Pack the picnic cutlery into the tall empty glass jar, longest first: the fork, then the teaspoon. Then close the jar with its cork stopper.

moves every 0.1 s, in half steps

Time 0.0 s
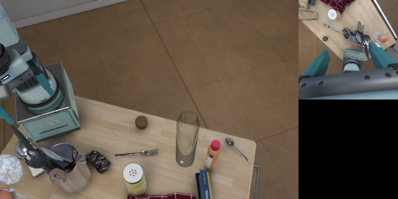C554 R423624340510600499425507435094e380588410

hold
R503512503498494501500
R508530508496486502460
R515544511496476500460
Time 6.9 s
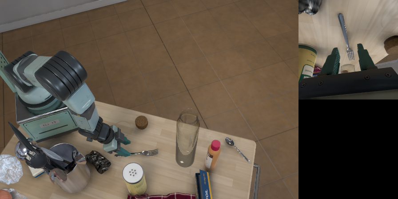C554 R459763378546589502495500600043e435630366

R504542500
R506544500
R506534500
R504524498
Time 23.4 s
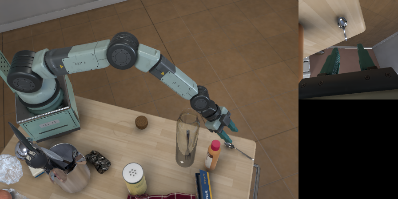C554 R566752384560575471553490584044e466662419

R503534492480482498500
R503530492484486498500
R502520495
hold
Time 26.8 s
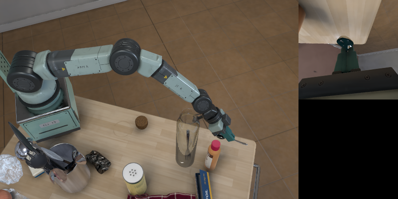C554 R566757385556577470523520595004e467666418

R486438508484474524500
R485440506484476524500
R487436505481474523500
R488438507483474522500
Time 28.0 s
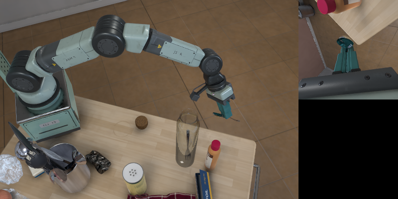C554 R556717387533587463452549573004e459640414

R478442494483474522500
R475440491483474522500
R475440491481476523500
R476440488481476523500
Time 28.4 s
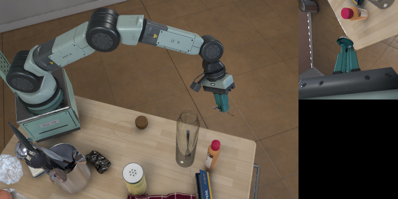C554 R550704386526586457431548555004e456634414

R473442487481474523500
R472440484483474522500
R471440482483474522500
R470442480482476525500
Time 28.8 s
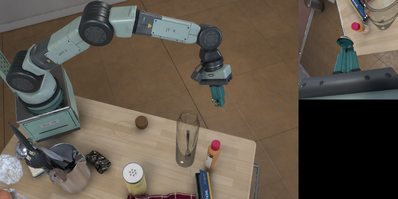C554 R545691382521584450415541534004e452628414

R468440481481476523500
R468440481481474523500
R470442480483474522500
R469442478483474522500
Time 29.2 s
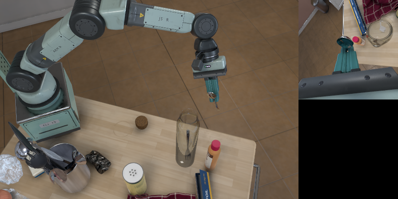C554 R538678378517580443405529512004e447621414

R467442479481476523500
R466448481481476523500
R463460483485478521500
R455474486486480519500
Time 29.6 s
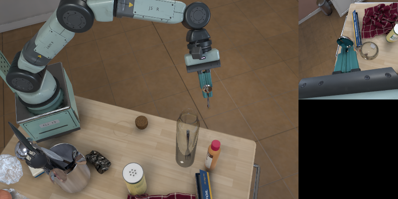C554 R530667374515575436401513491004e440614415

R449492491487482516500
R446504494488484513500
R456508494493488509500
R471508499496494506500
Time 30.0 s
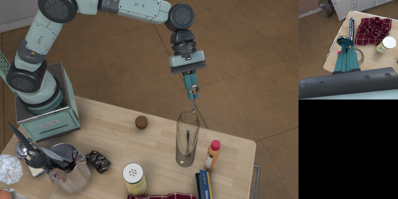C554 R520667372516571431402502479004e431606415

R487504501
hold
R500500500501500502500
hold
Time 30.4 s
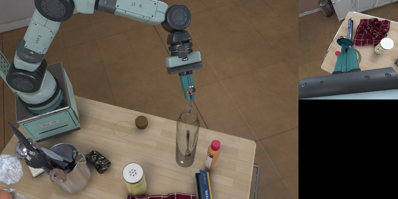C554 R518667372516571431403500478004e430605416

hold
R500510500
R500522500
R500536500
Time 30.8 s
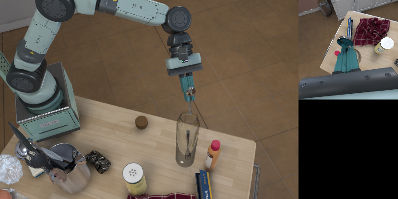C554 R518670372515571431402500478004e431606416

R500546500e510508494
R500550500
R500550500
R500544500
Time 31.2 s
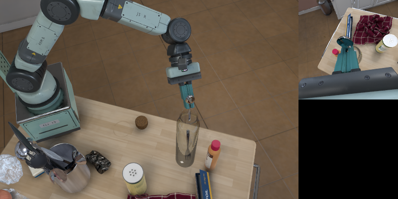C554 R518680372515571431402500478004e434608415

R500532500
R500522500
R500512500500500500540
R500506500500500500540
